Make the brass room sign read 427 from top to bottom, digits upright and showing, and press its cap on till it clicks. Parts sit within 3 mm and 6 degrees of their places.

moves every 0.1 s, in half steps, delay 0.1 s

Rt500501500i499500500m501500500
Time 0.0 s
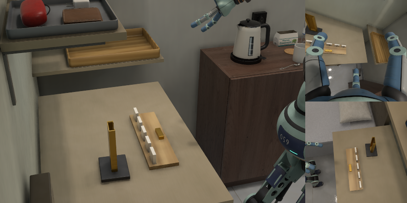C529 R541610606414550513512496599142t500418647i571541647m429541647e676565575

R496504489506494499500t500512500i490494500m510494500
R490512470515486494500
R483522461523480491500t500511499i491495499m509495499
R479530463527478492500t500507499i491495499m509495499
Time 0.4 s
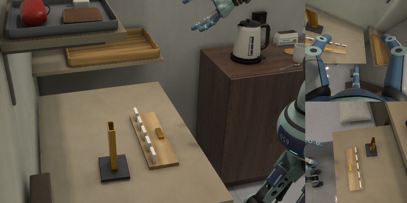C529 R539613601415551510503485599124t500430647i561535647m439535647e675564577

R478534471530480490500t500506500i490495500m510495500
R479536477532480490500t500505500i490494500m510494500
R480536485529480492500t500506500i489494500m511494500
R481538491530480490500t500507500i490494500m510494500
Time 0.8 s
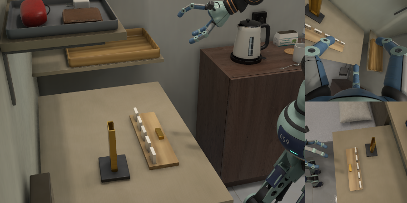C529 R535621596417555510487463592102t500437647i549529647m451529647e669563581

R481536493531480492500t500508500i490494500m510494500
R480536495531480492500t500508500i490494500m510494500
R482536499529480492500t500508500i496497500m504497500
R482536501529478492500t500509500i496497500m504497500
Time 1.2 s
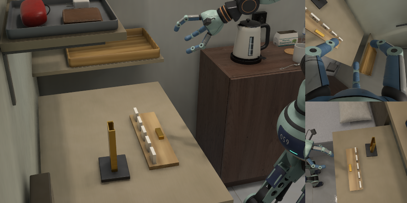C529 R530629595419557510471444578079t500447646i538522647m462522647e661562582

R483536504529478492500t500509500
R483534504529478494500t500503500i494497499m506497499
R483532504529478494500t500512498i482490495m518490495
R483534506529478494500t500504499i495497499m505497499
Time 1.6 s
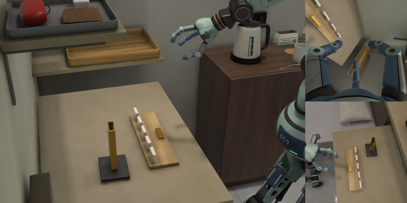C529 R527636596420559510456430557063t500455646i532518646m468518646e654562583

R483534506529478494500t500514498i488493497m512493497
R483532506529478494500t500498501i509506502m490506502
R483532506529476494500i509505502m491505502
R483532506531476494500
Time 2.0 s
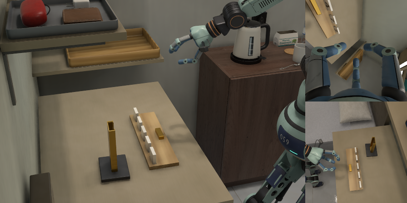C529 R523644597421560510445422531058t500461646i531518646m469518646e646562583

R483532506529476494500
R485532506527478494500
R485530506529478494500
R485530504529478496500
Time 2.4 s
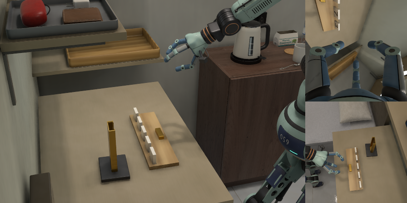C529 R519650598422561509439421503067t500458646i536520646m464520646e639563584

R485532504527478496500
R483532504527478496500
R483532504529478496500
R486532502527478496500
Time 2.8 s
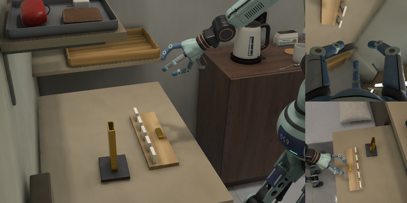C529 R516657599422562508438425476067t500458646i536520646m464520646e631565584

R486532502527476496500
R485534504527474496500
R483536504525474496500
R484538502523474495500
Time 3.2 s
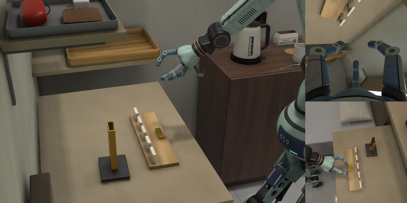C529 R512665599422563506443434451067t500458646i536520646m464520646e624568586

R482540501521472495500
R481540503519472495500
R479542503519470493500
R480542501519470493500
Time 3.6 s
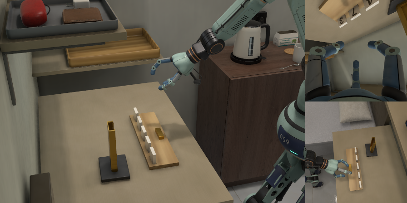C529 R508674599425566499453446430067t500458646i536520646m464520646e615572588

R478544501517470494500
R476546501515468494500
R474552500515468492500
R472552498513468492500
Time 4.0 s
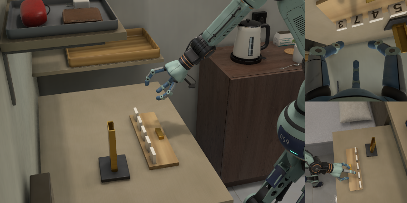C529 R503684599429570490470458414067t500458646i536520646m464520646e604578591

R468556495513470494500
R465560493511474496500
R467554493507482497500
R475540494502492498500
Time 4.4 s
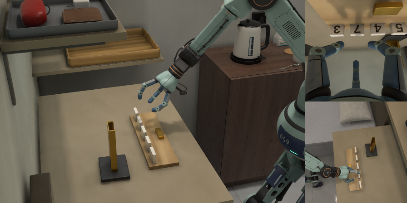C529 R495697597435574483485466407067t500458646i536520646m464520646e593587594

R484526496
hold
hold
R500500500
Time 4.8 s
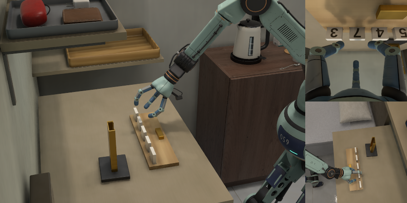C529 R493700597435574483486466407067t500458646i536520646m464520646e590590594

hold
R494506499
R486512496
R481522491502500500500
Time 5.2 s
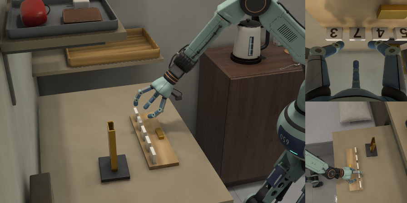C529 R492701596435574483486466407067t500458646i536520646m464520646e588591594

R477528489502502500500
R475528490
R477526493
R480522495
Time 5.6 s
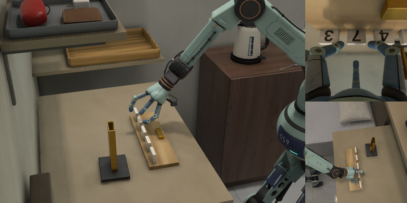C529 R487707594435574484485467407067t500458646i536520646m464520646e584596593

R484518496
R492512499
hold
hold
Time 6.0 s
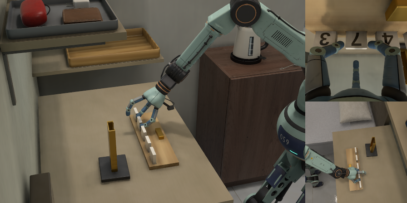C529 R485710594435574484485467407067t500458646i536520646m464520646e581599593

Rt500501500i499500500m501500500
Rt500511500i491495500m509495500
Rt500504499i495497499m505497499
Rt500504500i496498500m504498500
Rt500499500i501500500m504498500
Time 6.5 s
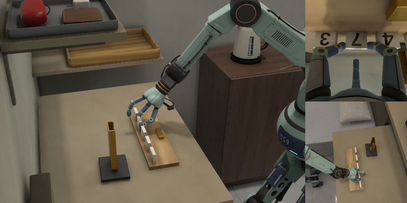C529 R485710594435574484485467407056t500463646i532519646m470517646e582599593

Rt500507499i493496499m507496499
Rt500513497i485491496m514492496
Rt500517495i480488493m517490493
Ri482486492
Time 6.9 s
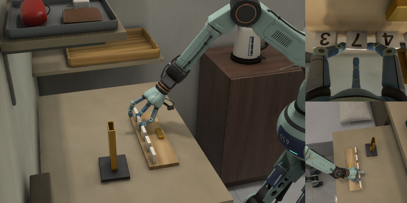C529 R485710594435574484485467407044t500466646i528520646m482511643e582599593

R500490500t500517495i481484492m509495496
R500474498i483483492m504498499
R499456494502502502500t500516496i484483493m500500501
R497442490503502505500t500513496i489481494m497502502
